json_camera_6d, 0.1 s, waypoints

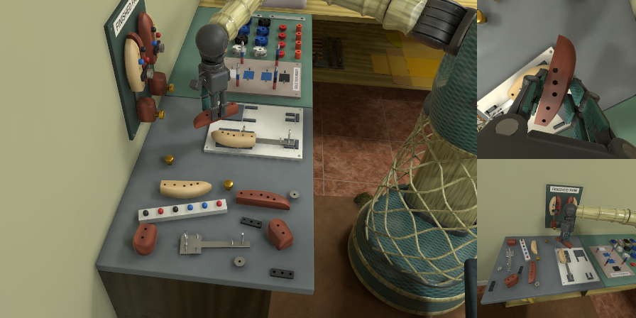R -74 -153 1304, -2 70 71, -53 -61 59, 40. Base. Camera 953, 2 -70 -71
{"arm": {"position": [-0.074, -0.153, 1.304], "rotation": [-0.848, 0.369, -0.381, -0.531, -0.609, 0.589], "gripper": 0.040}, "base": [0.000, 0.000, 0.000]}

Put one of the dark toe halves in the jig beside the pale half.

{"arm": {"position": [-0.039, -0.154, 1.315], "rotation": [-0.986, 0.110, -0.123, -0.164, -0.704, 0.691], "gripper": 0.030}, "base": [0.000, 0.000, 0.000]}
